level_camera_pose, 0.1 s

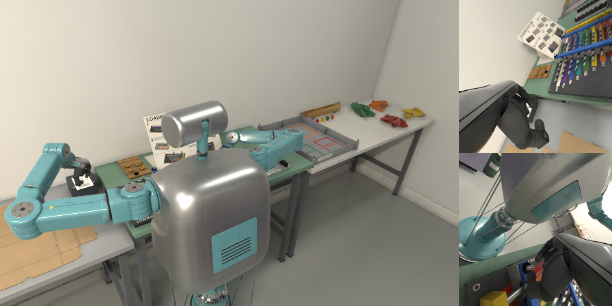R -21 895 1269, -20 97 10, -43 0 -90, 13, tips 17 27 107, 18 66 108, 6 43 68. L -552 791 1080, 0 100 -1, -6 -1 -100, 17, tips 17 -25 107, 17 -69 108, 6 -44 74. Base. Camera 970, 3 50 86, 100 -5 0
R495724567480597510457500410013t500500500i500500500m500500500 L362698520500600499494499400017t500500500i500500500m500500500 B500500500

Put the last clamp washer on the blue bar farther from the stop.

R497718571482598511448500415016t499498500i499503500m500500505 L366703532500600500501500400016t500499500m500500499
